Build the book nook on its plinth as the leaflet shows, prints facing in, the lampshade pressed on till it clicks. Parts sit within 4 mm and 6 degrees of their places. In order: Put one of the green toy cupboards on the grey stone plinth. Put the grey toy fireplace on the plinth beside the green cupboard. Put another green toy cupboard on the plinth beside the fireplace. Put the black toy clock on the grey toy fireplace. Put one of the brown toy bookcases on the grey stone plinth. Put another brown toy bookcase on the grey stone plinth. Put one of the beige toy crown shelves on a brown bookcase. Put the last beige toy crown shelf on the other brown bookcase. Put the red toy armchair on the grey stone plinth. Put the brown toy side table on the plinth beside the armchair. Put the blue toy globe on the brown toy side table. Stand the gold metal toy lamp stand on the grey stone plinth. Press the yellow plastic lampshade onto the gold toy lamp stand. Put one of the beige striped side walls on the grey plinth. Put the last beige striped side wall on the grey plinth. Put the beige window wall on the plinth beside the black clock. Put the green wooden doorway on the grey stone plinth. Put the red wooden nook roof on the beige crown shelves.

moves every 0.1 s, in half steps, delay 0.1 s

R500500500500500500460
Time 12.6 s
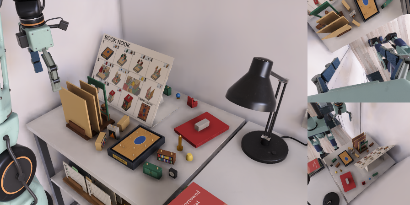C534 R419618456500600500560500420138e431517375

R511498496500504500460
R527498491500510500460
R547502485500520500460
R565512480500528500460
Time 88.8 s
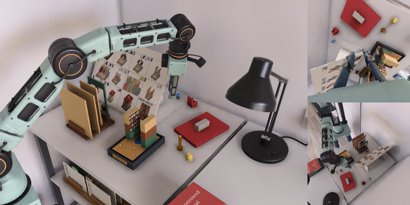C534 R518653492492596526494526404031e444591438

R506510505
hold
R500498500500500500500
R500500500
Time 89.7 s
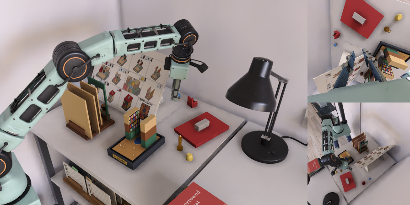C534 R520656494492595529487528405031e445592438

R492500507 B501495500
R491500509 B501494500
R489500508 B501494500
R489498510 B502493500
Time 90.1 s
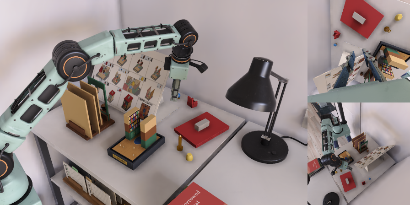C534 R520656494492595529487528405031e446591437

R488500512 B502491500
R485500513 B502490500
R482500514 B502490500
R481500517 B503489500
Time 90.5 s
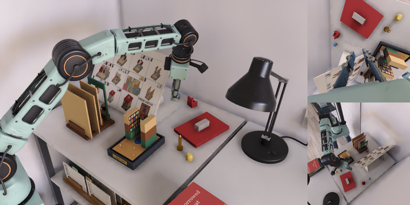C534 R520656493492595529487528405031e447590435

R481500517 B503487500
R481500517 B503487500
R478500518 B503486500
R477500520 B503486500
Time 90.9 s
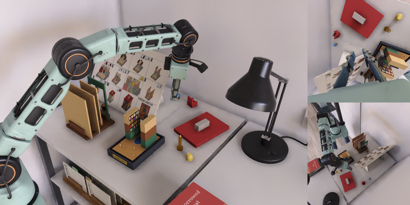C534 R520656494492595529487528405031e448587433

R478500518 B503485500
R476500522 B503485500
R475500524 B503484500
R476500522 B503484500
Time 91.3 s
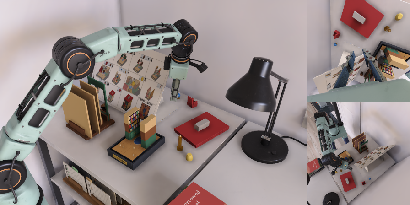C534 R520656494492595529487528405031e450585429

R474500521 B503483500
R474500523 B504483500
R474498523 B504483500
R474500523 B503484500
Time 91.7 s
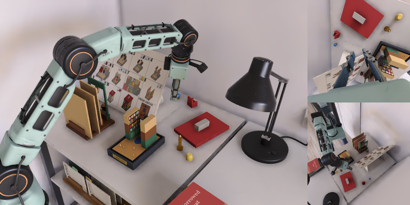C534 R520656494492595529487528405031e452584426

R474500523 B503484500
R474500521 B503483500
R476500522 B504483500
R476498522 B504484500
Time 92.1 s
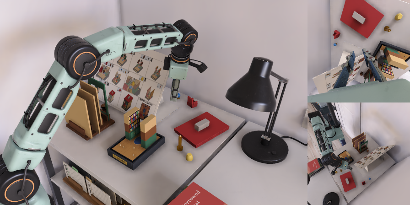C534 R520656494492595529487528405031e454582422

R476500522 B503485500
R474500521 B503485500
R478500518 B503485500
R480500519 B503486500
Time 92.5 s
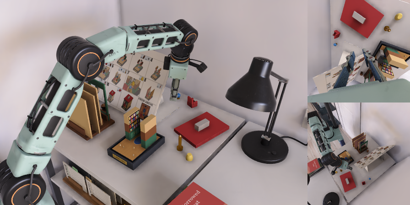C534 R520656494492595529487528405031e457581419

R478500518 B503487500
R479500516 B503487500
R483500516 B502488500
R483500516 B502489500
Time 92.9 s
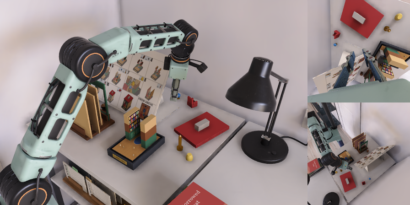C534 R520656494492595529487528405031e460580416

R484500515 B502490500
R486500511 B502490500
R489500510 B502492500
R489500510 B502493500
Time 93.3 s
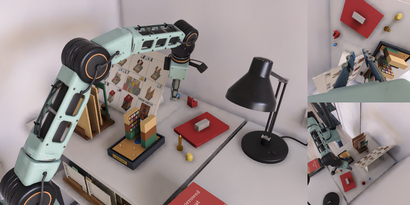C534 R520656494492595529487528405031e462580414

R491500509 B501494500
R493498505 B501495500
R494498504 B501496500
R496502505 B501497500
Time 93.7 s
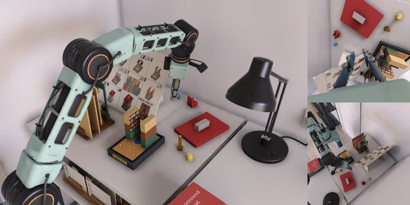C534 R520656494492595529487528405031e463580413

hold
R499500502
hold
hold
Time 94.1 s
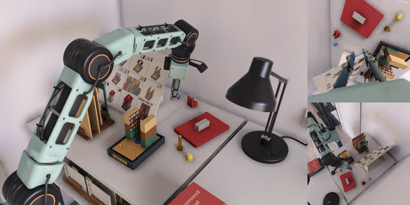C534 R520656494492595529487528405031e463580412

hold
R509504513503510504493
R518512527505522509500
R527526537506534514500
R528536542509540518500
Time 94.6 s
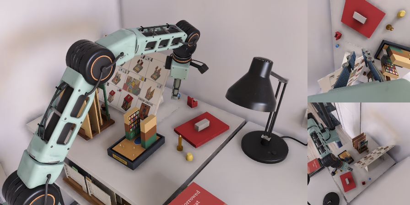C534 R522657497492595531479529407024e465582414

R529540545512542521500
R530540548511544523500
R531534550510544525500
R530530552510542525500
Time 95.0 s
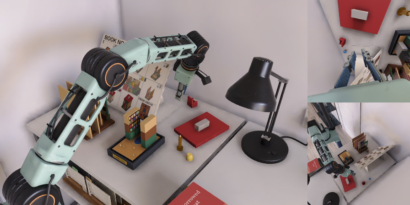C534 R528665506489591540447529420024e472590419

R532528549510540525500
R532528549510540525500
R533532547508538524500
R530534543508536526500
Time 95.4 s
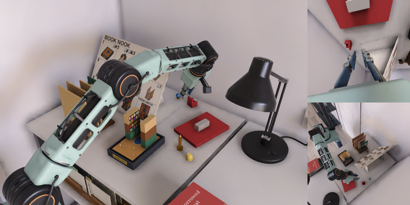C534 R535671517486585550421521443024e480601425

R529536541506536525500
R525534536502532523500
R517528530501522516500
R509522522500512509500
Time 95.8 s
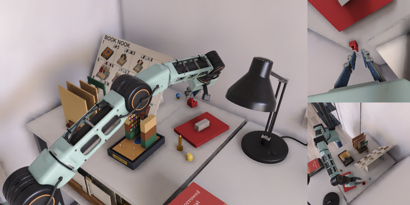C534 R541679526484581557406505466024e486616430

R503510512501506503500
R502504505
hold
R500500500
